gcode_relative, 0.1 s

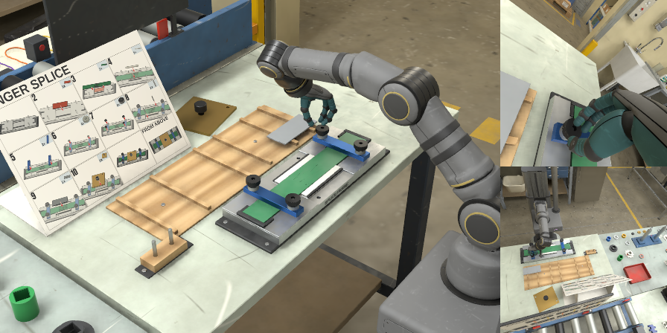R 529 -109 86, 1 -1 -100, -48 -88 0, 15, tips 14 28 103, 20 55 105, 5 55 104. Base. Camera -256 1040 953, 53 -62 -58, -77 -64 -2

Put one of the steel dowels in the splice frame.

G91 G1 X6.4 Y20.0 Z1.9 A0.0 B0.0 C6.4 S15.2
M100 (thumb) -1.3 -10.8 2.6
M100 (index) 0.8 4.1 1.3
M100 (middle) 0.0 3.5 1.7
